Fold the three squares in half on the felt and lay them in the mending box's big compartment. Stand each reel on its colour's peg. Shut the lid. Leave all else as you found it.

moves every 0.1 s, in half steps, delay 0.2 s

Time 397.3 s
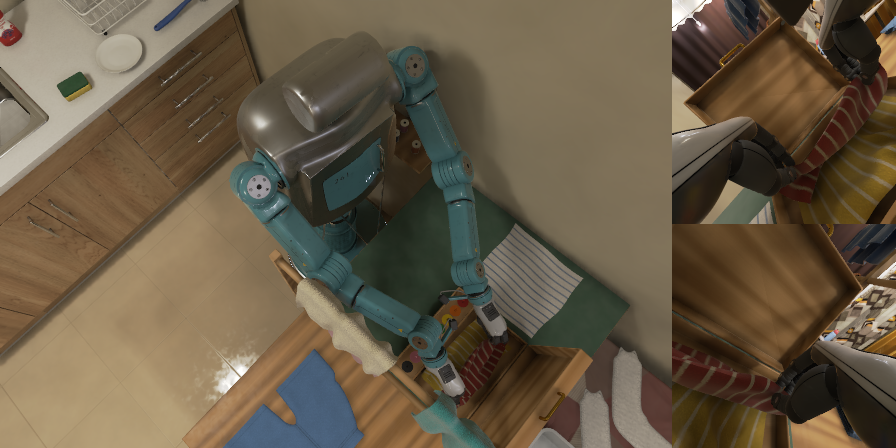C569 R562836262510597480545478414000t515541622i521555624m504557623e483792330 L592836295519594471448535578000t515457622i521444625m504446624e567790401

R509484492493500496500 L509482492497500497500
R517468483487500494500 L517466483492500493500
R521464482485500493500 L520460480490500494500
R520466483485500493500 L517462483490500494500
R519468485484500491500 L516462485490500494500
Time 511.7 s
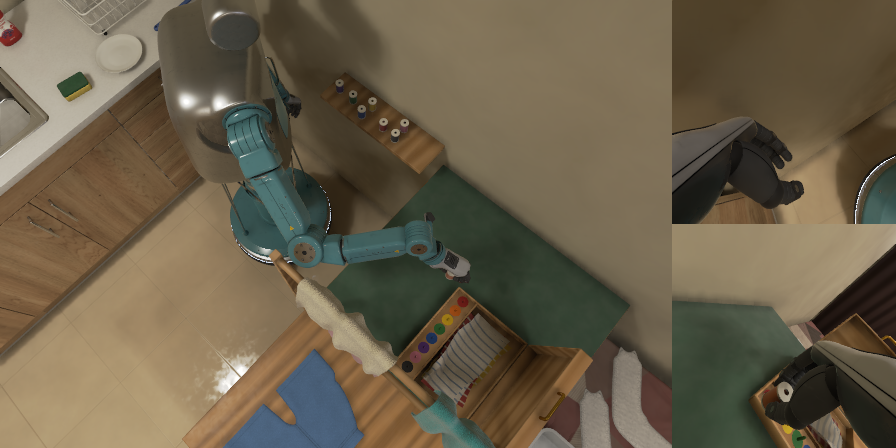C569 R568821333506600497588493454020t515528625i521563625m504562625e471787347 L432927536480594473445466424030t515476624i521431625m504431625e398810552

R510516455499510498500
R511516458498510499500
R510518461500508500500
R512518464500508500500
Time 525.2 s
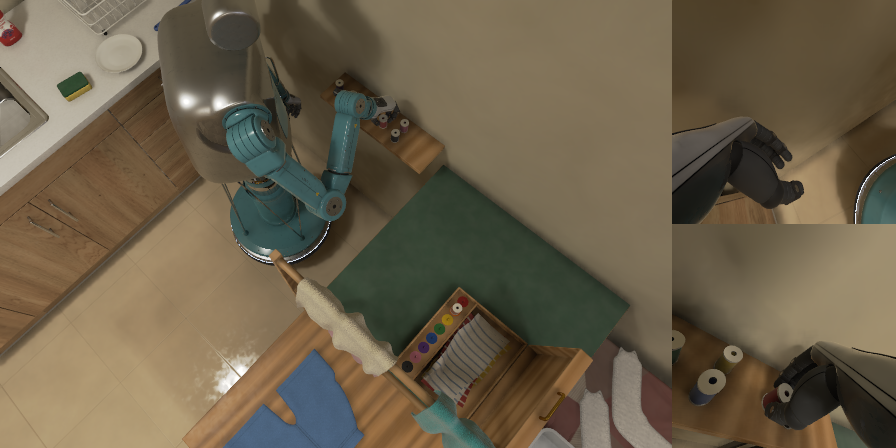C569 R523815460506600503588493547020t515527625i521562626m504562625e480806386 L432927536480594473445466424030t515476624i521431625m504431625e398810552

R503472472500504500500
R512482462500508500500
R521494454500512500500
R532498442498512499500
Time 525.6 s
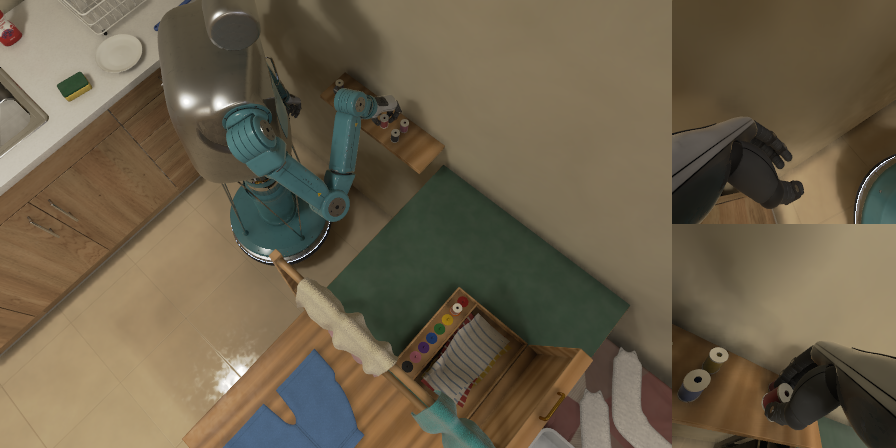C569 R524809454506600503590493543020t515527625i521562626m504562625e482804384 L432927536480594473445466424030t515476624i521431625m504431625e398810552

R541498432498512499500
R547498426500512500500
R550498420500514500500t500510498
R551498418500514500500
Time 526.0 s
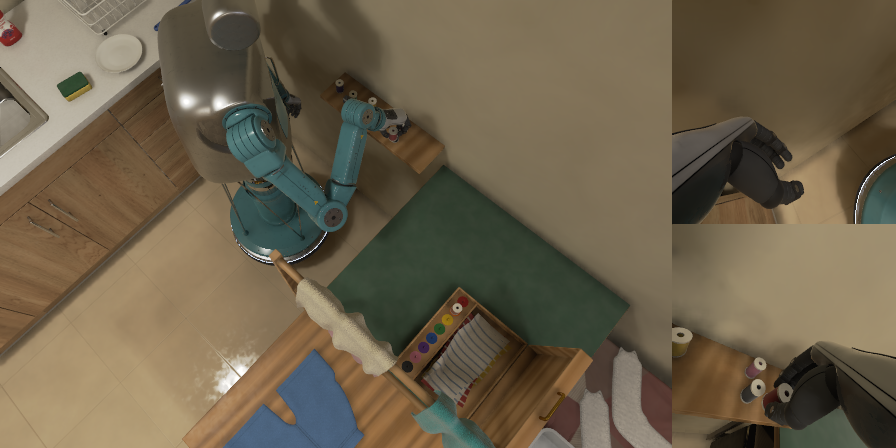C569 R533809437506600502594493534020t515527625i521562626m504562625e480801374 L432927536480594473445466424030t515476624i521431625m504431625e398810552

R547500419500514500500
R545502419500516500500
R541502418498520499500
R539504417498522499500
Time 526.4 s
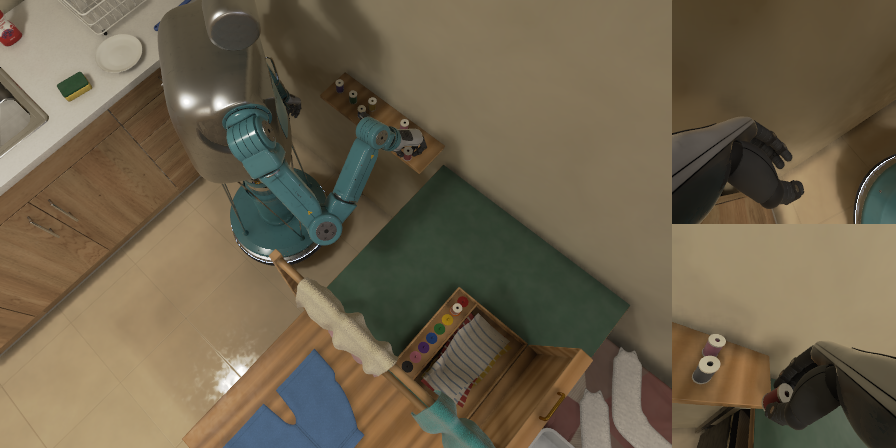C569 R543809420506600502597494523020t515527625i521562626m504562625e477798364 L432927536480594473445466424030t515476624i521431625m504431625e398810552

R540504413501524498500
R538506411501524498500
R537510408498522499500
R538512407498522499500
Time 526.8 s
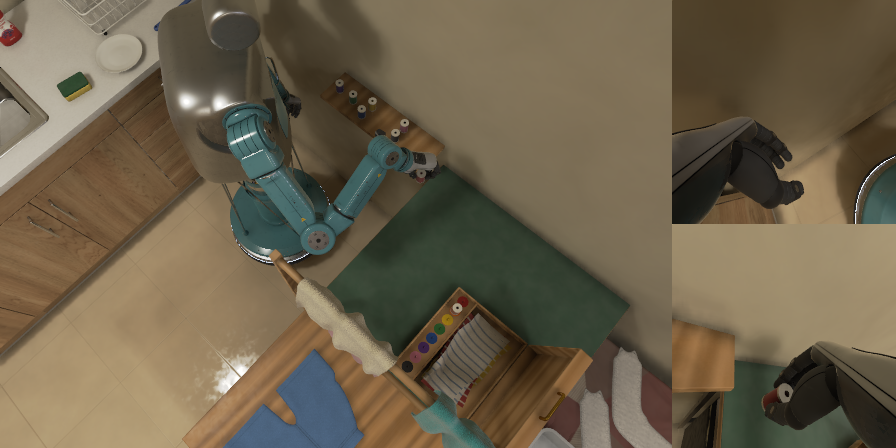C569 R550810403507600501599493508020t515527625i521562626m504562625e474795357 L432927536480594473445466424030t515476624i521431625m504431625e398810552

R538512405500522500500
R536512404500524500500
R536514406498524499500
R535514408499522498500
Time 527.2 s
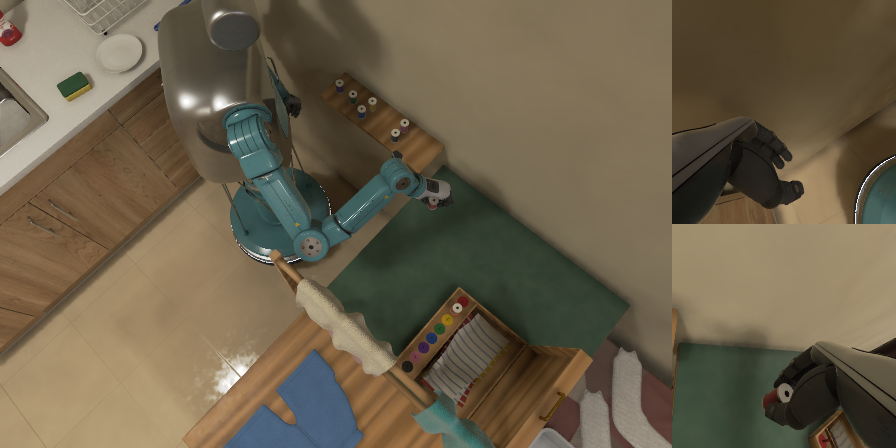C569 R559813380506600499599494489020t515527625i521562626m504562625e471792352 L432927536480594473445466424030t515476624i521431625m504431625e398810552

R533514409499522498500
R530516411500522500500
R531516415500522500500
R528516420498524499500
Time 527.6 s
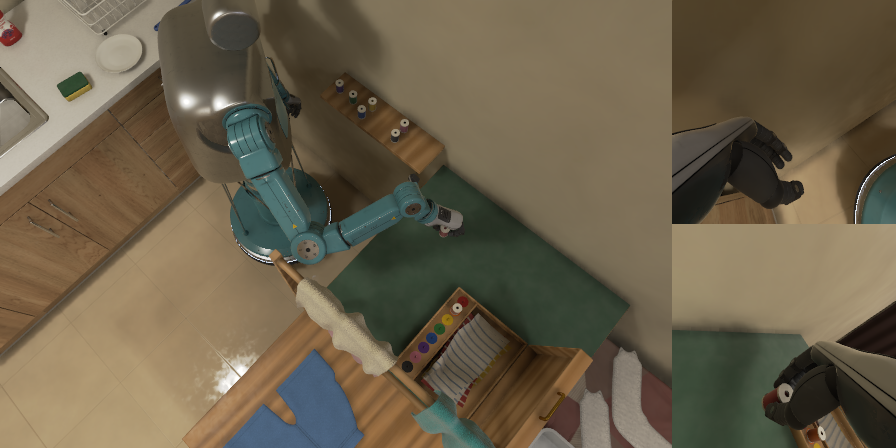C569 R566816360506600499596494473020t515527625i521562626m504562625e471790350 L432927536480594473445466424030t515476624i521431625m504431625e398810552

R526516426498524499500
R524516432499522498500
R522516435498522499500
R520516441498518499500
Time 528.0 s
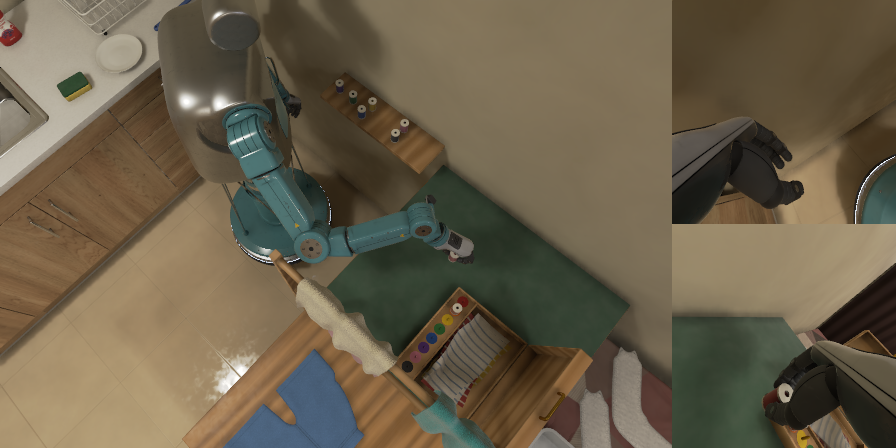C569 R571819346506600497591493459020t515527625i521562626m504562625e475788351 L432927536480594473445466424030t515476624i521431625m504431625e398810552

R520516447500512500500
R517518451501508498500
R516520455499508498500
R514522456498508499500
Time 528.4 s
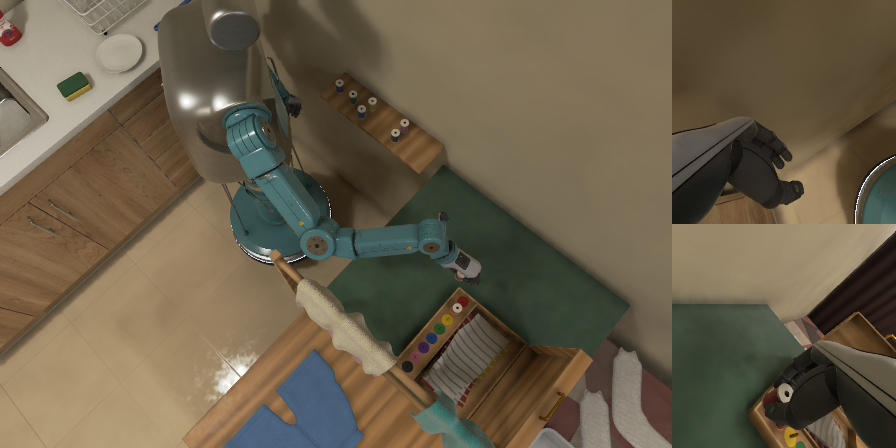C569 R575823333506600497586493449020t515527625i521562626m504562625e479786352 L432927536480594473445466424030t515476624i521431625m504431625e398810552

R513522460500510500500
R512522462500510500500
R511520468498508499500
R505512481
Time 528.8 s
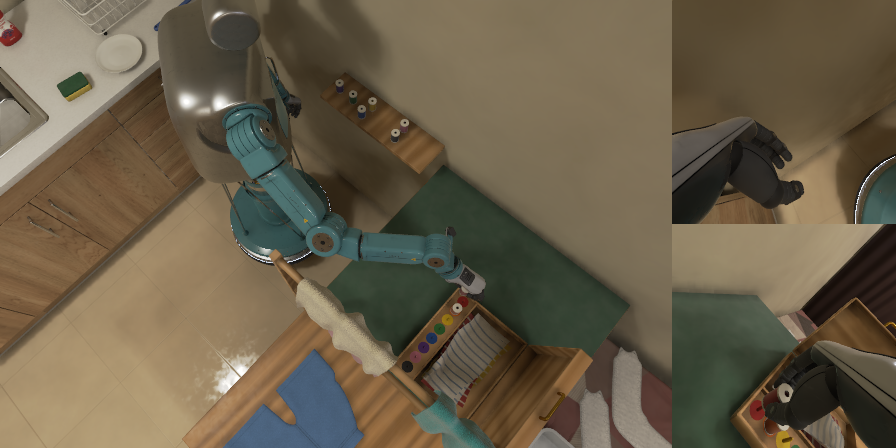C569 R578828325505600496582494444020t515527625i521562626m504562625e484784355 L432927536480594473445466424030t515476624i521431625m504431625e398810552

R502504494
hold
R500500500
R500502500
R501508498
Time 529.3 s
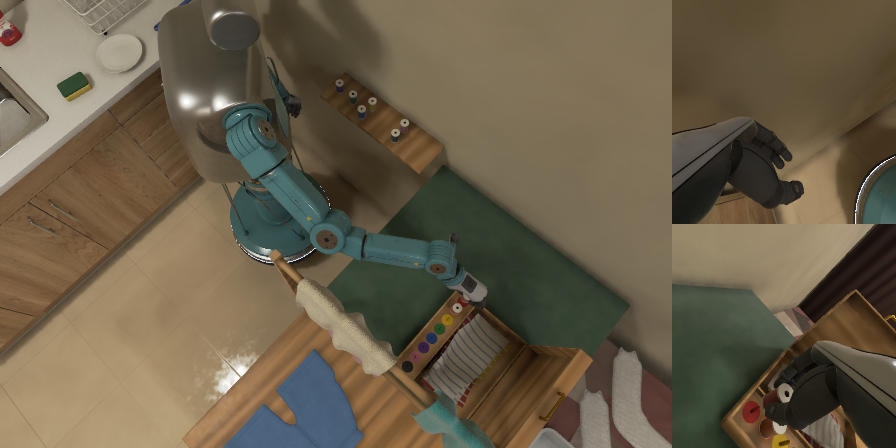C569 R579829323506600496581493442020t515527625i521562626m504562625e485783356 L432927536480594473445466424030t515476624i521431625m504431625e398810552

R502516499
R502518501
R502518501
R502516501
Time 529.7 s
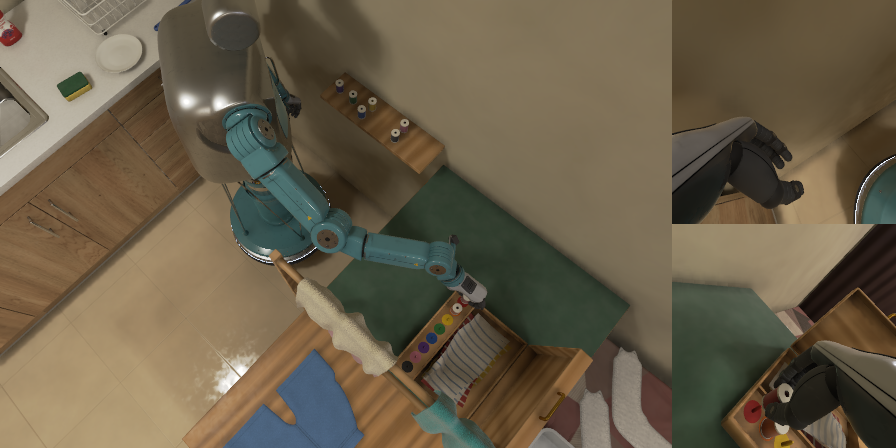C569 R579832322506600495581493442020t515527625i521562626m504562625e486783356 L432927536480594473445466424030t515476624i521431625m504431625e398810552

R502516501
R500516500
R500514500
R500514500
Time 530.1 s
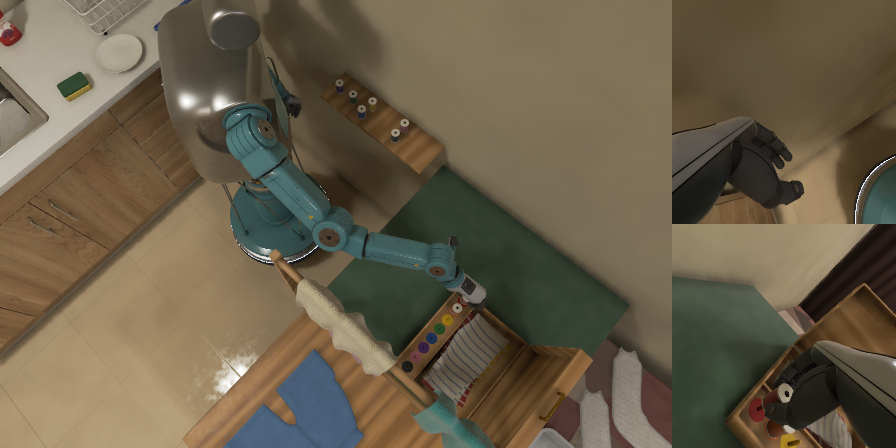C569 R579836322506600495581493442020t515527625i521562626m504562625e486784358 L432927536480594473445466424030t515476624i521431625m504431625e398810552

R500512500
R500512500
R500512500
hold
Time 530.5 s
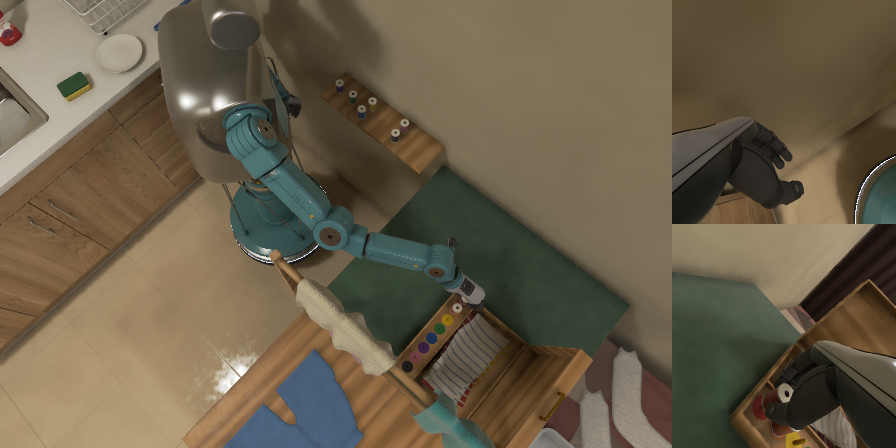C569 R579838322506600495581493442020t515527625i521562626m504562625e487784359 L432927536480594473445466424030t515476624i521431625m504431625e398810552

hold
hold
R498506499
R498512499
R500516500t501511497m500497499
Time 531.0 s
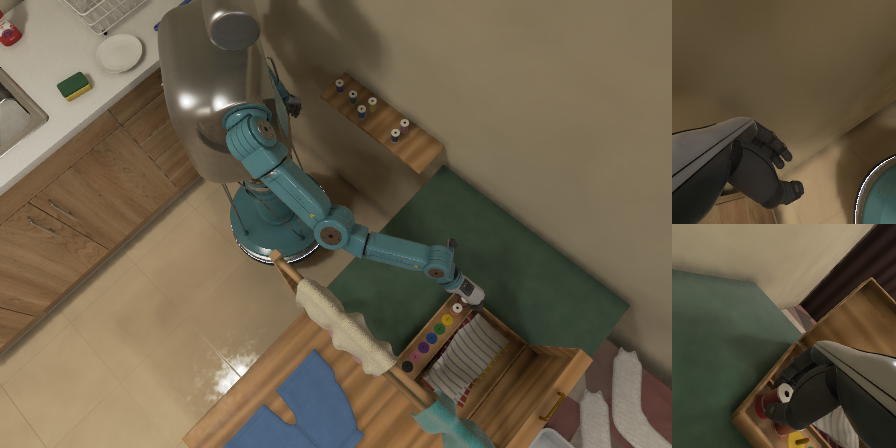C569 R579839322506600495581493442020t515527625i521562626m504562625e487784359 L432927536480594473445466424030t515476624i521431625m504431625e398810552

R500514500
R500508500
hold
hold
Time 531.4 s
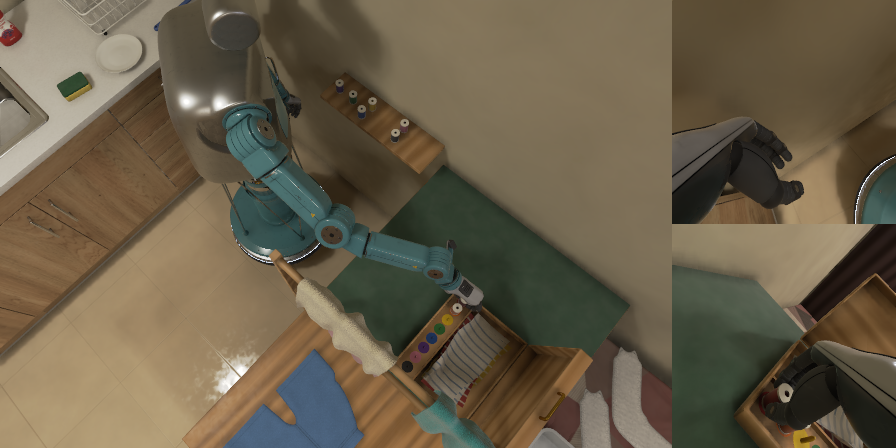C569 R579842322506600495581493442020t515527624i521562626m504562625e488784360 L432927536480594473445466424030t515476624i521431625m504431625e398810552

Rt501505499i500497499m500498500
Rt500500501i500499500m500499500
Rt500499500i500501500m500501500
Rt500499500i500502500m500502500
Rt500498500i500502500m500503500
Rt500498500i500503500m500503500
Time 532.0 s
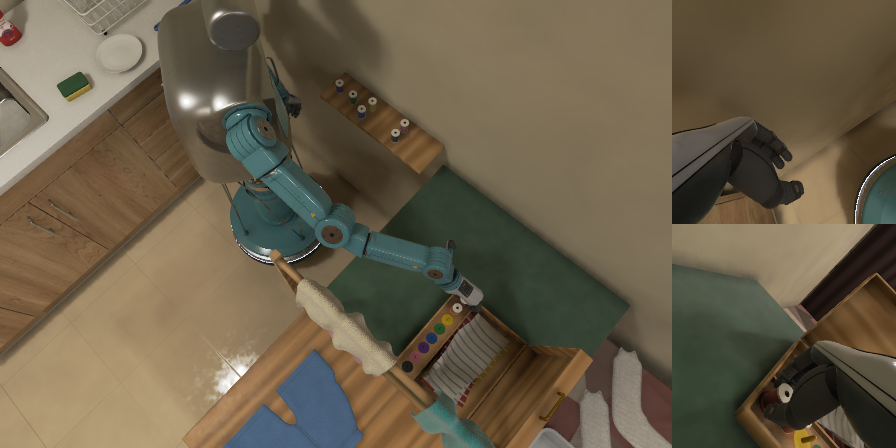C569 R579842322506600495581493442023t515525625i521563626m504564626e488784360 L432927536480594473445466424030t515476624i521431625m504431625e398810552

Rt500493500i500509500m500509500
Rt500496500
hold
hold
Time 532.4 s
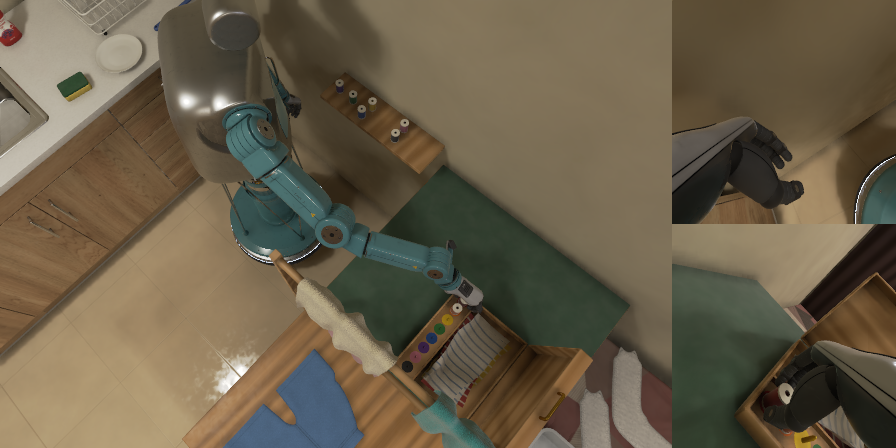C569 R579842322506600495581493442036t515520625i521571626m503572626e488784360 L432927536480594473445466424030t515476624i521431625m504431625e398810552

Rm501500499
hold
R500494500
R500482500
R501472498
R501468498
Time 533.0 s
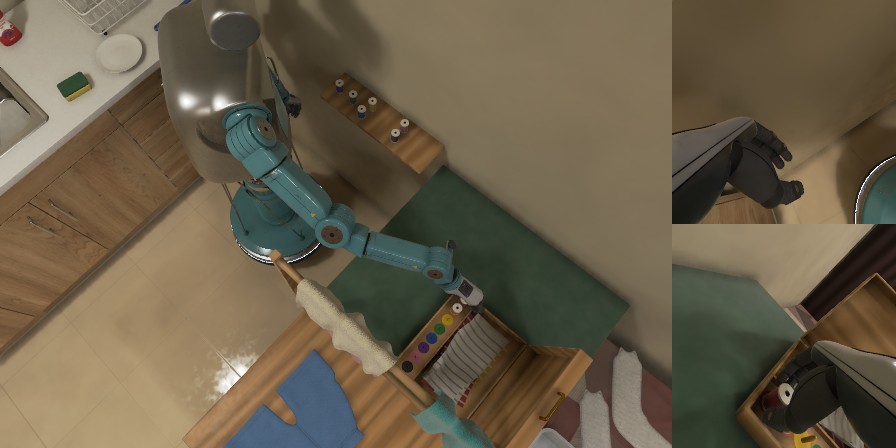C569 R579841323506600495581493442038t515520625i521573626m504573625e487784359 L432927536480594473445466424030t515476624i521431625m504431625e398810552

R500470500
R499470502
R500476500
R500488500
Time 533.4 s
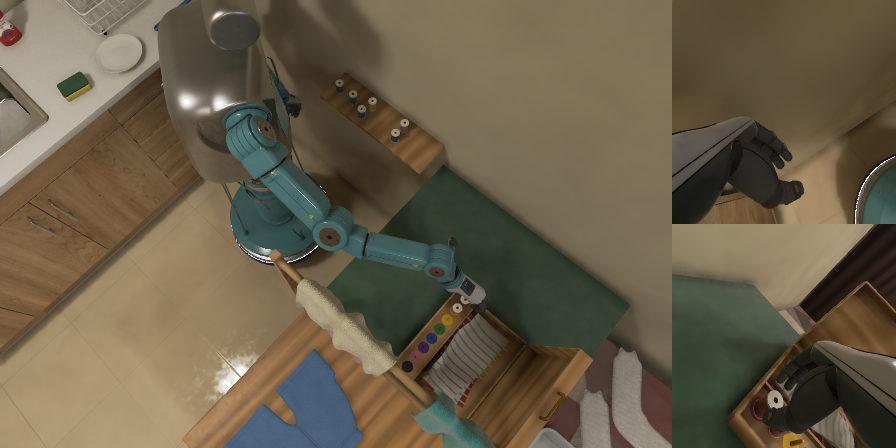C569 R579834322506600495581493442038t515520625i521573626m504573625e486784357 L432927536480594473445466424030t515476624i521431625m504431625e398810552

hold
R500500500
hold
R495494511
R487482534500498500500
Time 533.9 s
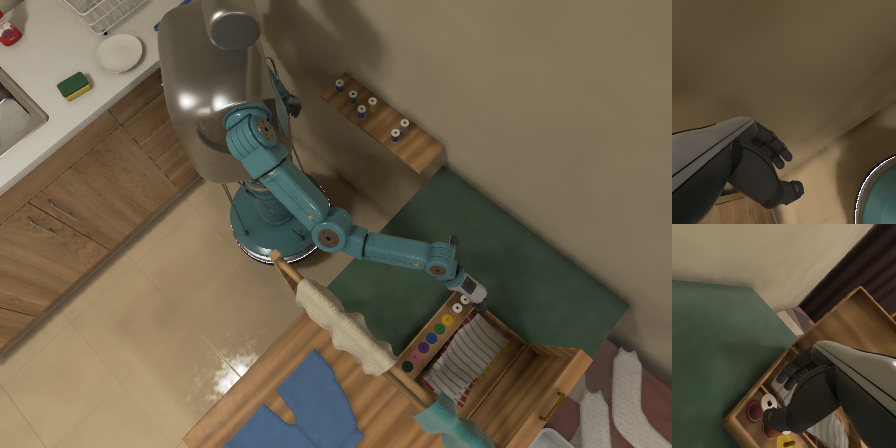C569 R579832322506600495581493442038t515520625i521573626m504573625e486783357 L432927536480594473445466424030t515476624i521431625m504431625e398810552

R481472549501496498500e464516480
R479470554501496498500
R478474558500496500500
R478476560500494500500
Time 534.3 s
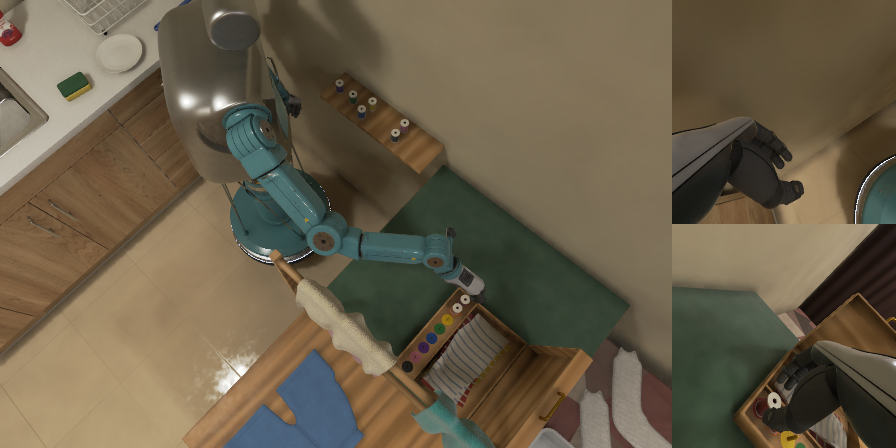C569 R576827331507600495583492444038t515520625i521573626m504573625e479787354 L432927536480594473445466424030t515476624i521431625m504431625e398810552

R477478562500492500500
R476480566499492498500
R475482570499490498500
R474482574501488498500
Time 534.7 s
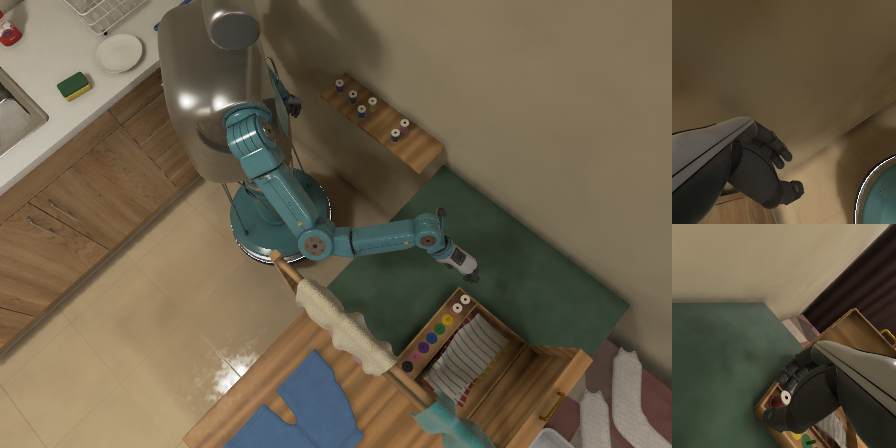C569 R571823343508600495585491448038t515520625i521573626m504573625e474790353 L432927536480594473445466424030t515476624i521431625m504431625e398810552

R473482578501488498500m500501500
R474482580501488498500
R474482582499488498500i500501499
R473482584499488498500e497510510
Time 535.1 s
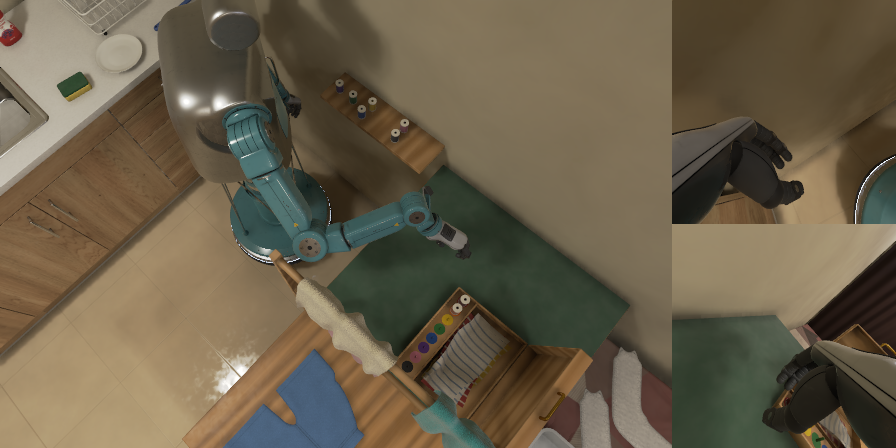C569 R565818362511599495589488456038t515520625i521573626m504574625e471793354 L432927536480594473445466424030t515476624i521431625m504431625e398810552

R472484588501488498500t500499500i500501500e503510513
R472484588501488498500
R472484588501488498500i500501500m500501500
R470486587499488498500
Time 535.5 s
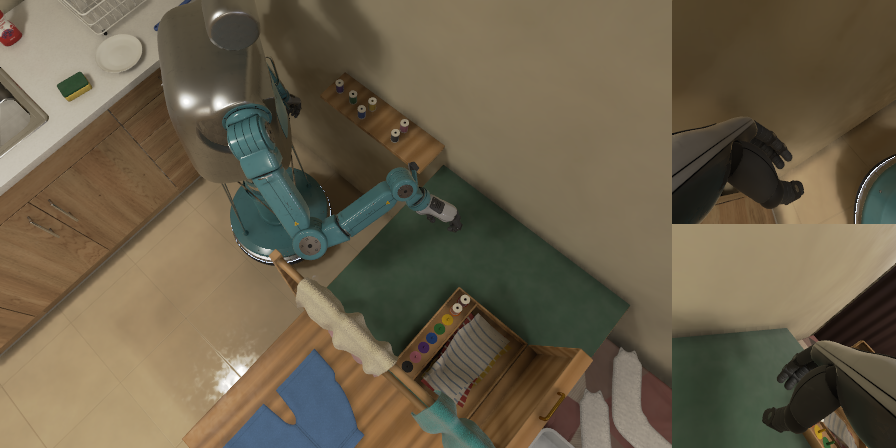C569 R560815380514599495592485464039t515520625i521574625m504574625e471796357 L432927536480594473445466424030t515476624i521431625m504431625e398810552

R470486587499488498500
R470488587501488498500
R471490585501488498500t501499499
R472492581499488498500
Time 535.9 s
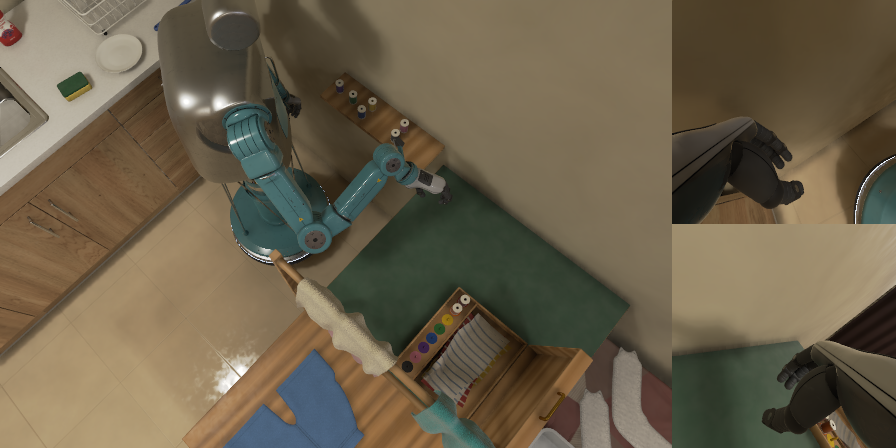C569 R554812397516599496594483472040t515519625i521575625m504575625e473800364 L432927536480594473445466424030t515476624i521431625m504431625e398810552

R472492580499490498500i500501500m500501500
R471492577499490498500t500499500e515510535
R472494573499488498500
R471498569501488498500
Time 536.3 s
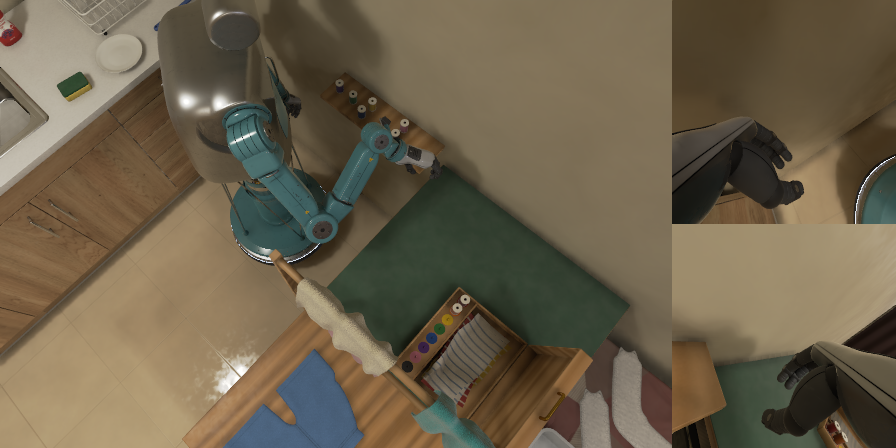C569 R548810415519598496596481480042t515519624i521575625m504575625e476803372 L432927536480594473445466424030t515476624i521431625m504431625e398810552

R472500565500490500500
R473502561499494502500
R474504557501498504500
R475506555501500504500
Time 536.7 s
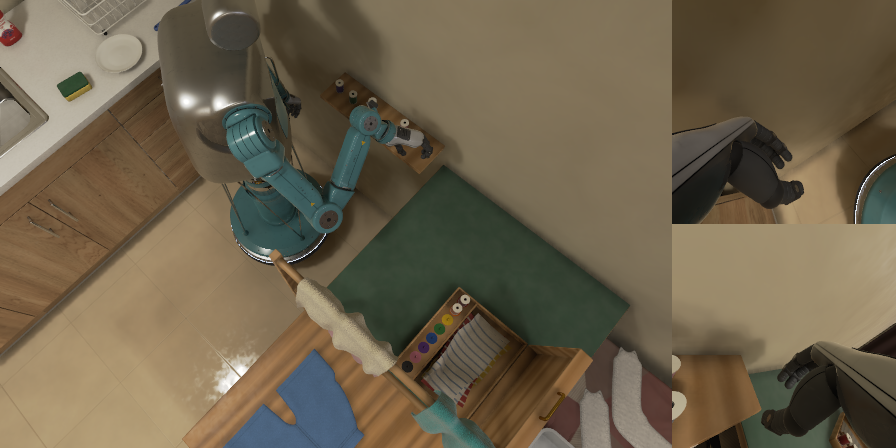C569 R542809429520598497597480487043t515518624i521576625m504576625e478805381 L432927536480594473445466424030t515476624i521431625m504431625e398810552

R475508555501500504500
R475510553501500504500
R474512549500500506500e504504538
R475514547500500506500
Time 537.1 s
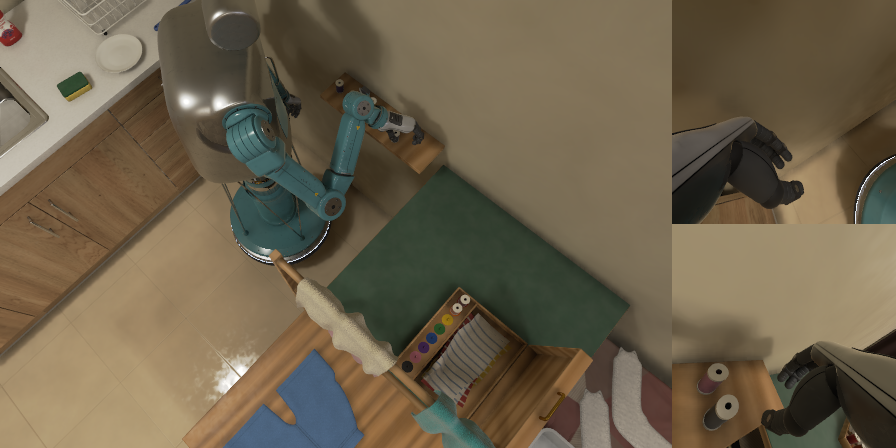C569 R537811441517598498598483487043t515518624i521576625m504576625e479807391 L432927536480594473445466424030t515476624i521431625m504431625e398810552

R480510536
R491504518
hold
R500500500
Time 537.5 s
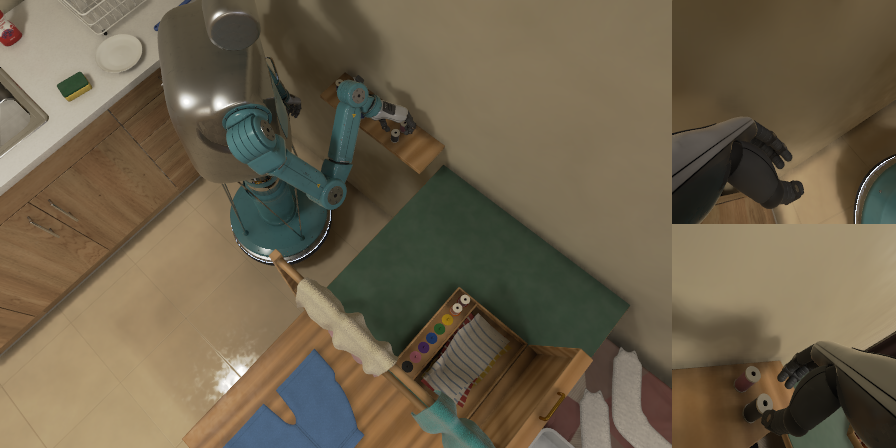C569 R532813450514599498598486487043t515518624i521576625m504576625e479808397 L432927536480594473445466424030t515476624i521431625m504431625e398810552

hold
R500506500
R500514500
R500522500
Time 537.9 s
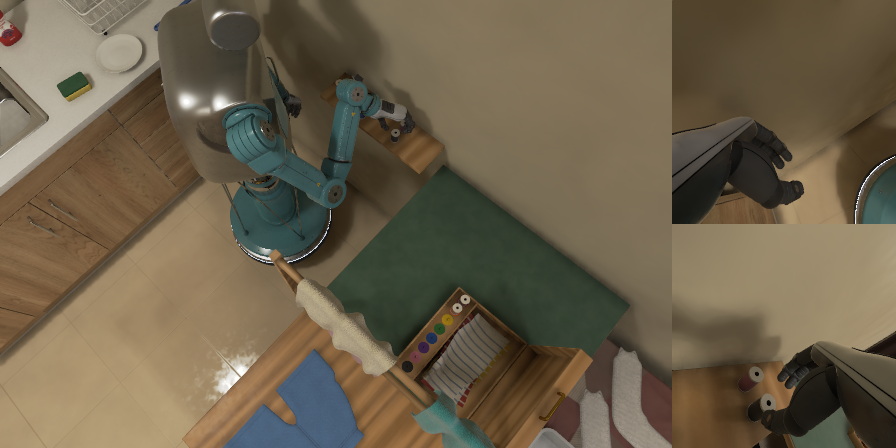C569 R532814450514599498598486487043t515518624i521576625m504576625e479808397 L432927536480594473445466424030t515476624i521431625m504431625e398810552

R500522500
R501522498
R501522498
R500522500
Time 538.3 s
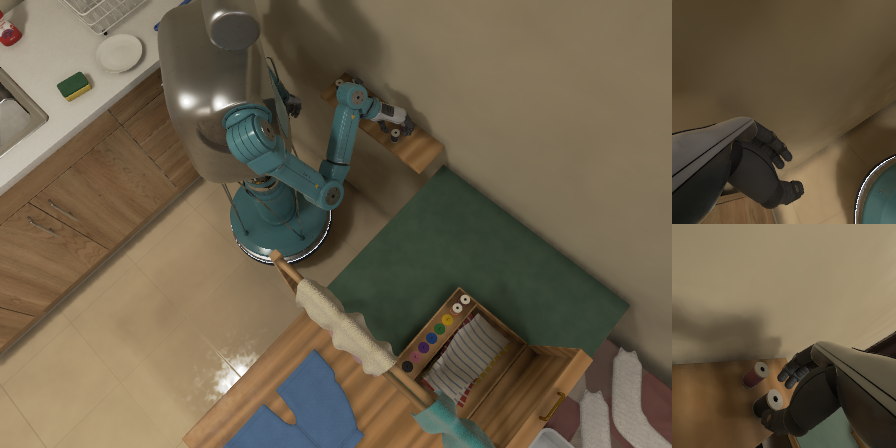C569 R532819450514599498598486487043t515518624i521576625m504576625e477809395 L432927536480594473445466424030t515476624i521431625m504431625e398810552

R500524500
R500518500
R500508500
hold
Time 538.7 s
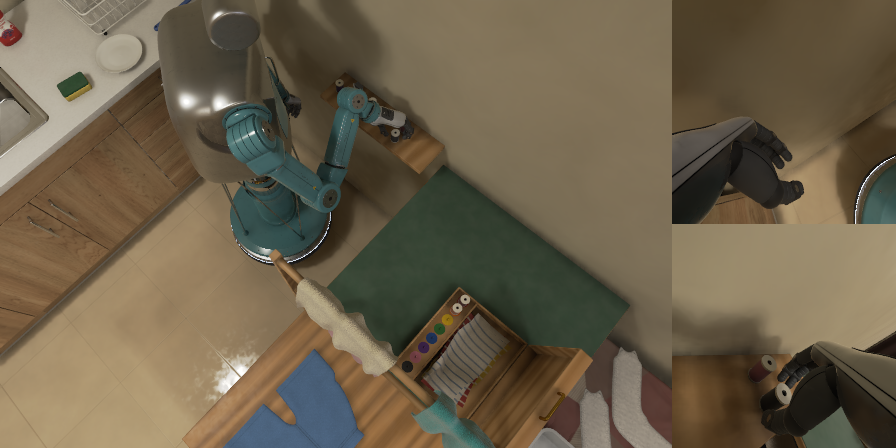C569 R532823450514599498598486487043t515518624i521576625m504576625e474810394 L432927536480594473445466424030t515476624i521431625m504431625e398810552

hold
Rt500505500i500496500m500495500
hold
Ri500496500
Rt500504500i500496500m500495500
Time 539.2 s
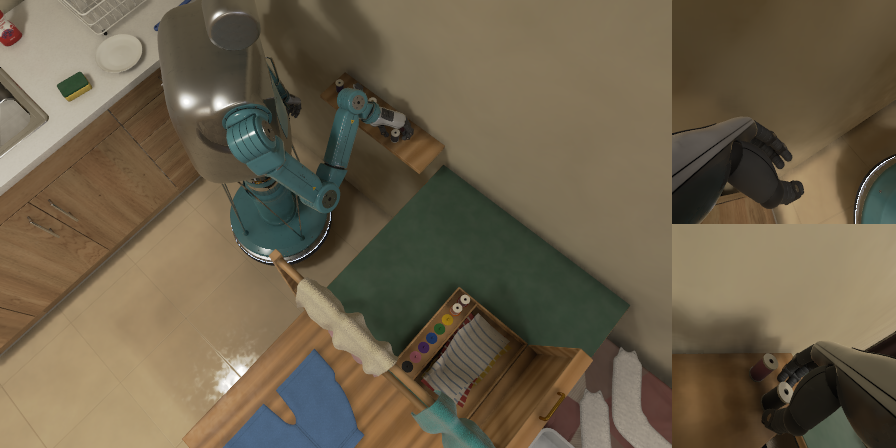C569 R532823450514599498598486487036t515521624i521573625m504572625e474810394 L432927536480594473445466424030t515476624i521431625m504431625e398810552

Ri500496500
Rt500503500i500496500m500495500
Rt500504500i500496500m500495500
Ri500496500m500495500
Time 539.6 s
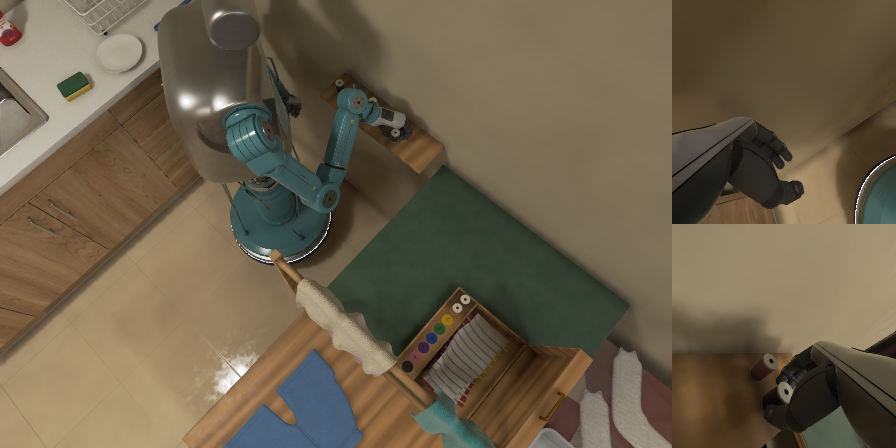C569 R532823450514599498598486487028t515525624i521568625m504567625e474810394 L432927536480594473445466424030t515476624i521431625m504431625e398810552

Rt500504500i500496500m500495500
Rt500499500i500496500m499500500
Ri500496500m500501500
Rt500504499i500499500m500498499
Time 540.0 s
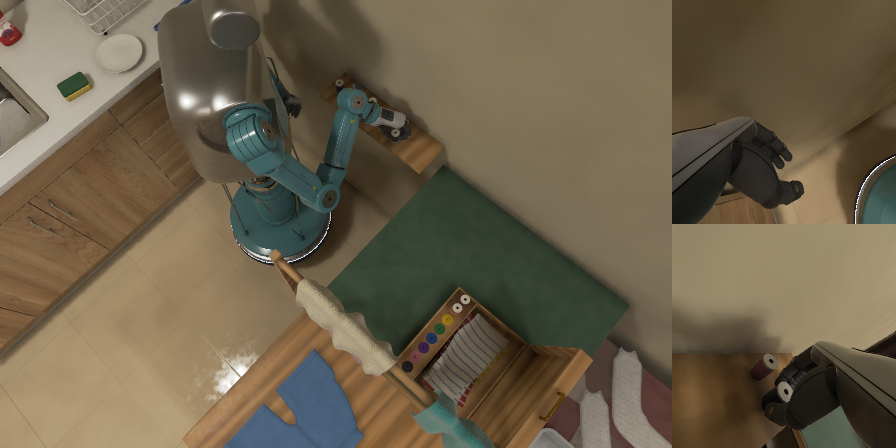C569 R532823450514599498598486487022t516526625i521564625m504563626e474810394 L432927536480594473445466424030t515476624i521431625m504431625e398810552

Rt500510498i500498499m500496499
Rt500507499i500500499m500497499
Rt500505499i500499499
Rt500505499i500497499
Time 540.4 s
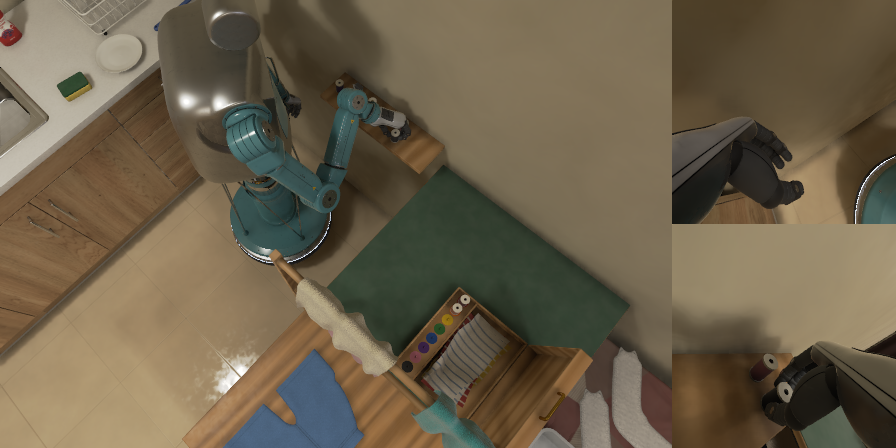C569 R532823450514599498598486487021t515528624i521564625m504563625e474810394 L432927536480594473445466424030t515476624i521431625m504431625e398810552

Rt500506499
hold
hold
R500488500
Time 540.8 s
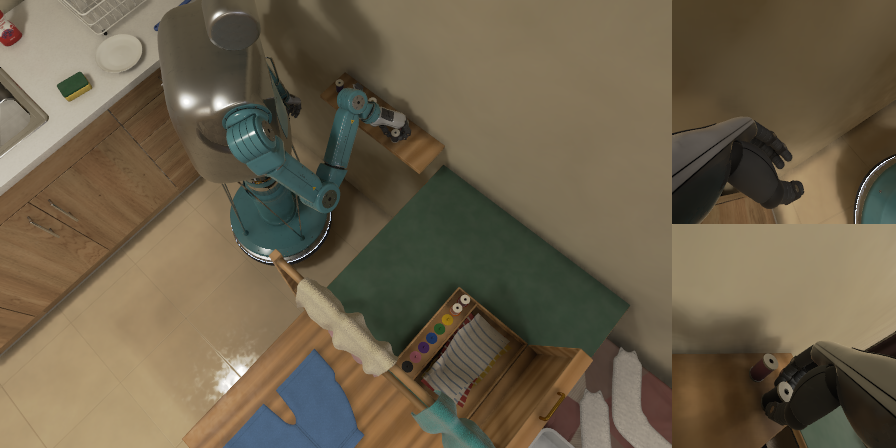C569 R532823450514599498598486487021t515528624i521564625m504563625e474810394 L432927536480594473445466424030t515476624i521431625m504431625e398810552

R499476498
R499474498
R502476494
R507478483500502500500
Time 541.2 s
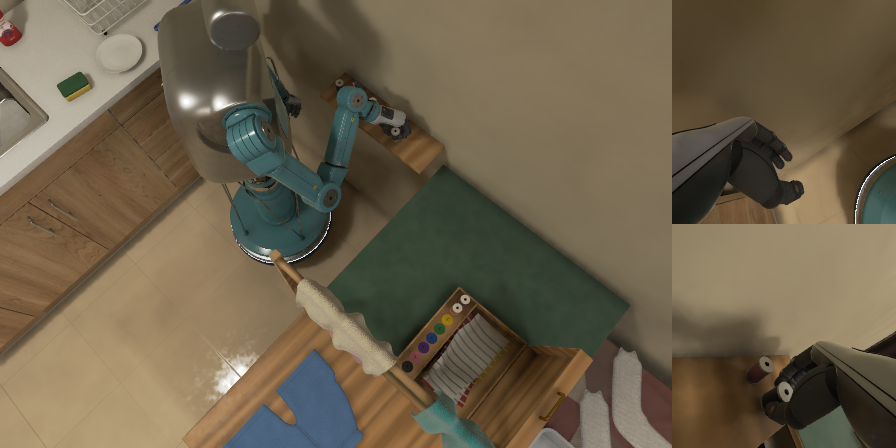C569 R532819450514599498598486487021t515528624i521564625m504563625e476810395 L432927536480594473445466424030t515476624i521431625m504431625e398810552

R512482464501504498500e509492473
R521484444
R528484425499502498500
R529488417499502496500
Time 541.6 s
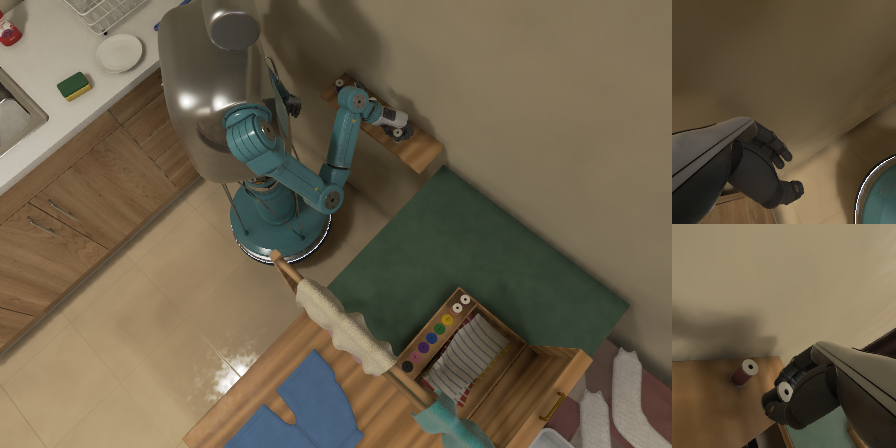C569 R535815443515599498598485485021t515528624i521564625m504563625e477808390 L432927536480594473445466424030t515476624i521431625m504431625e398810552

R527494416499506496500t501507498m500497499
R522496417499512498500t501508498i499496499
R519498420500518500500i499495499m500496499e488486451
R515502419500522500500i499496499
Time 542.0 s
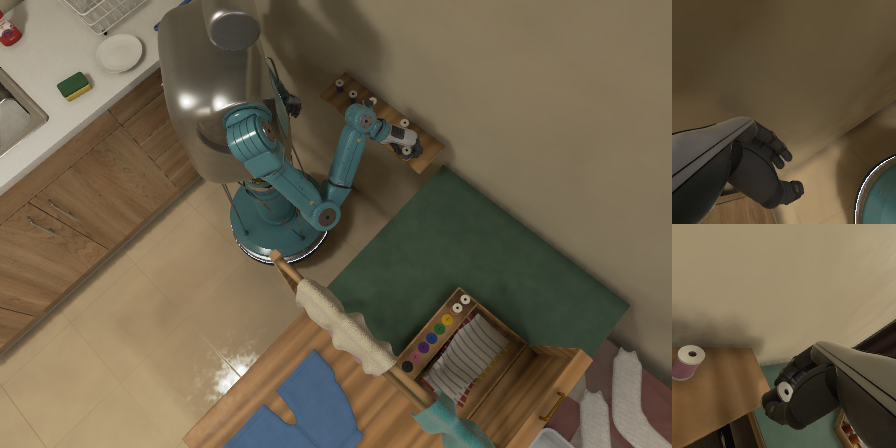C569 R540813425517598497597483481020t516528624i521564625m504563625e475806377 L432927536480594473445466424030t515476624i521431625m504431625e398810552

R513502414500522500500t500506499
R511502412499522502500t500505499i500497499m501497499
R510502409499522502500t500506499
R509504405500522500500
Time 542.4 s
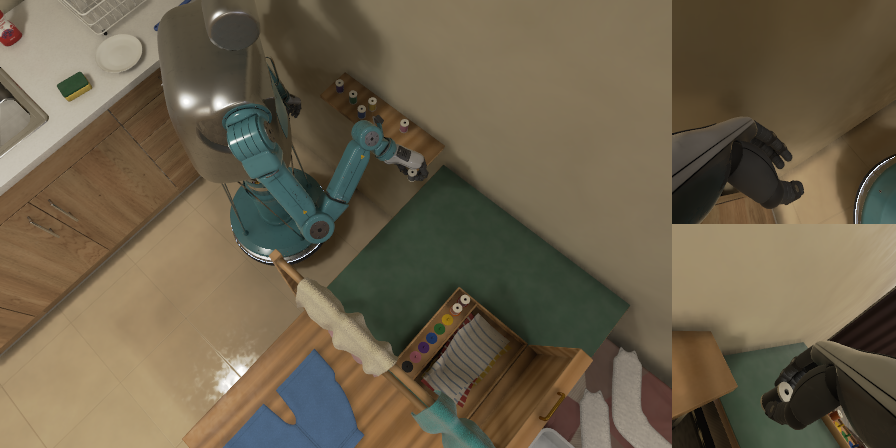C569 R543813406516599495592483466020t516528624i521564625m504563625e471803367 L432927536480594473445466424030t515476624i521431625m504431625e398810552

R508504403500522500500
R506504402500522500500t500507498e473482455
R504506402500520500500t501508498i500497499e473480455
R504506400500522500500e471482461
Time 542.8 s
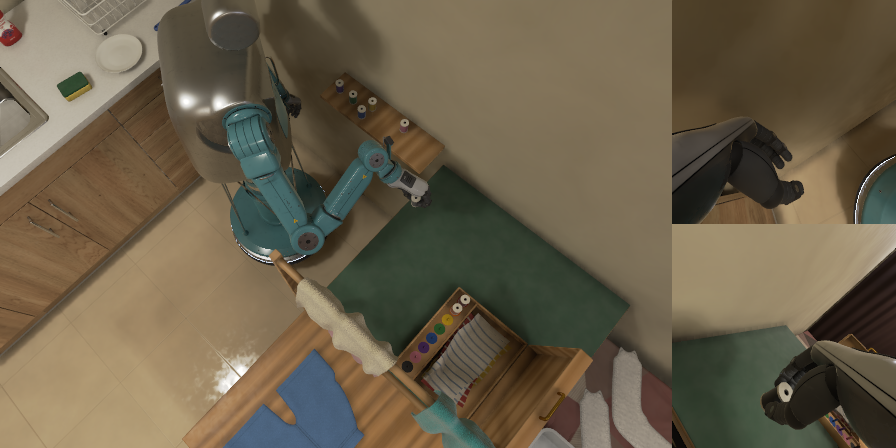C569 R544814385514599493586484451020t516528624i521564625m504563625e465801358 L432927536480594473445466424030t515476624i521431625m504431625e398810552

R502506399500522500500i500496499
R500506399498522499500t500509498m500496498
R498506398498522501500
R498506400499522502500
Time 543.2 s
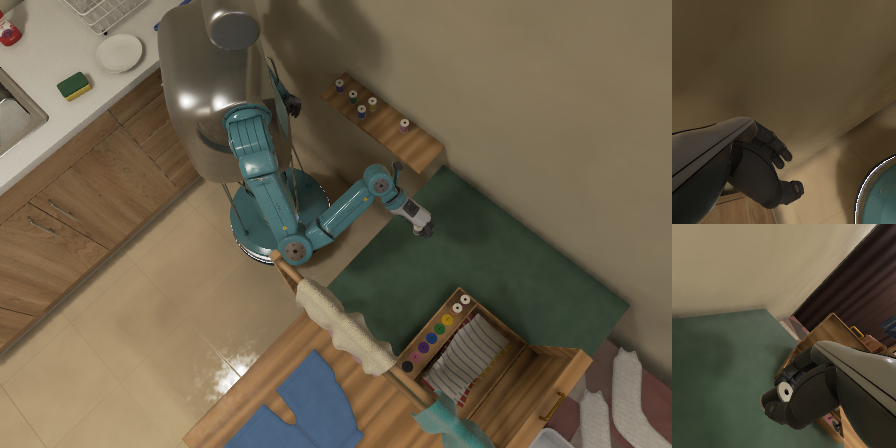C569 R545816364513599491577484438020t516528624i521564625m504563625e458797351 L432927536480594473445466424030t515476624i521431625m504431625e398810552

R498508400500522500500
R497508402500522500500
R497508404500520500500e490486483
R494508405500520500500e492486483
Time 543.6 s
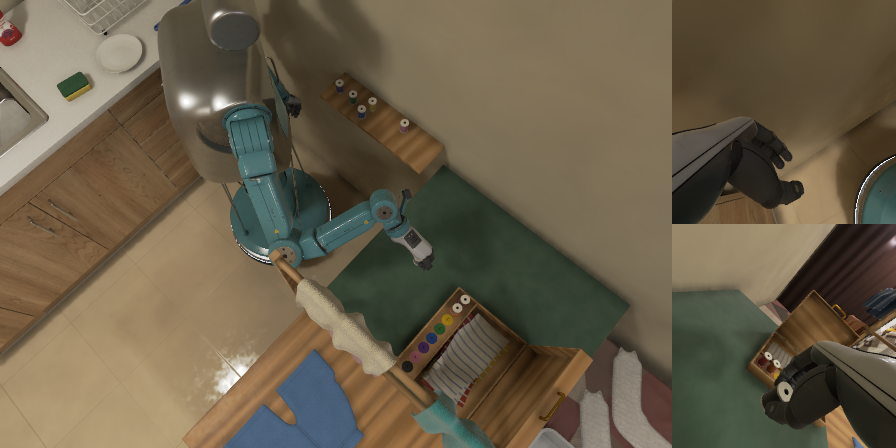C569 R544817339510599489565485425020t516528624i521564625m504563625e455795348 L432927536480594473445466424030t515476624i521431625m504431625e398810552

R494508407498522499500e497488489
R495508412498522499500
R494508414500522500500
R493510417499522502500
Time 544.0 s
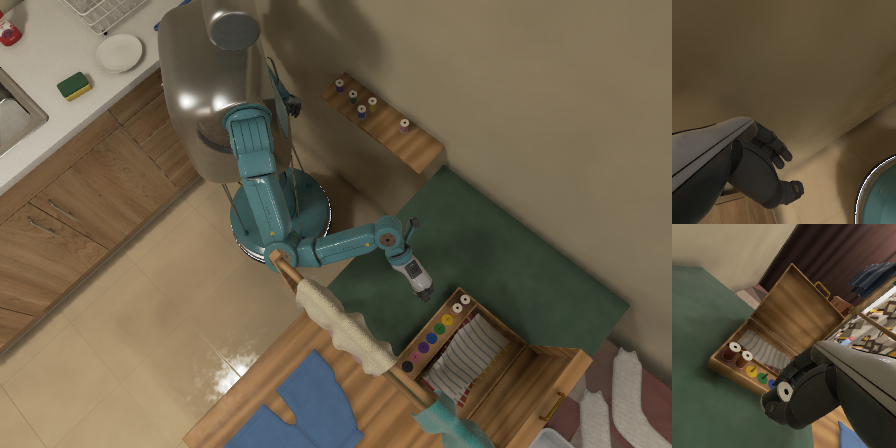C569 R543819319508599488552486416020t516528624i521564625m504563625e454792345 L432927536480594473445466424030t515476624i521431625m504431625e398810552

R492510421499522502500
R493508428498522499500
R492508436498520499500
R494506461500512500500
